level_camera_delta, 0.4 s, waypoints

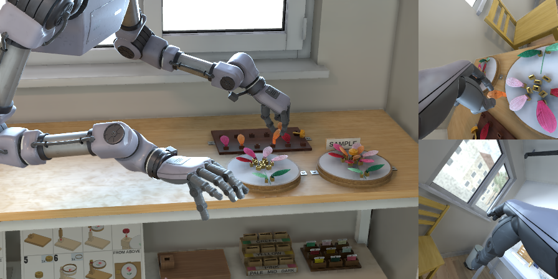R 37 678 1217, 60 71 -36, 59 -70 -40, 96, tips 15 -12 123, 26 105 124, 5 106 125, -16 106 122, -40 102 103. L 221 814 1913, 20 96 20, -87 8 49, 8, tips 14 -30 124, 22 -60 126, 5 -45 63, -12 -42 56, -28 -40 52. Base. Camera 930, 1 41 91, 100 -2 0

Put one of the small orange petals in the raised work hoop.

R500500500 L477520463501525499492t503487497i499512496m500500500r500500500l500500500 B500500500
